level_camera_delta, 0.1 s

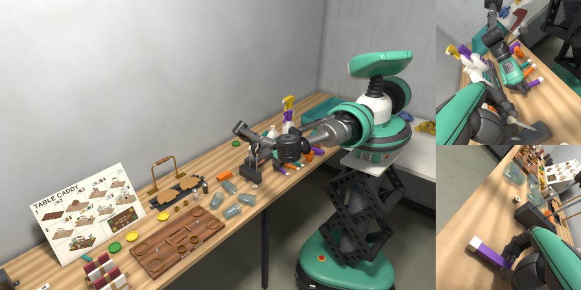R 278 1073 1451, -7 99 11, -82 1 -57, 9, tips 15 35 123, 23 59 125, 6 59 125, -10 41 57, -22 40 52. L 141 913 1363, 0 100 1, -74 1 -68, 6, tips 15 -33 124, 24 -54 125, 6 -55 125, -10 -43 56, -22 -42 51. Base. Camera 1100, -4 52 85, 100 7 0

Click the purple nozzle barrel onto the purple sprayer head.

R501477504500503499491t503523491i498488496m499489495r500500499l500501499 L499476499500500500494t501489497i498506498m500503499r500500500l500500500 B500500500
